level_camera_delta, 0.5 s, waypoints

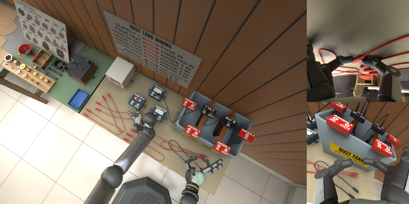R 231 977 -24, 38 43 82, 88 -45 -17, 22, tips 0 -21 129, 23 103 129, 0 19 131, -23 100 132. L -123 1208 167, -42 91 -4, 28 8 -96, 18, tips 0 18 126, 23 -103 129, 0 -18 131, -23 -100 132. Base. Camera 1969, -1 96 27, 100 1 0

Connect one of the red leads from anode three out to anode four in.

R500501502500500500499t500500500i500500500m500500500r500503497 L498507500500500501490t500497502i500501501m500509500r500497497 B500500500
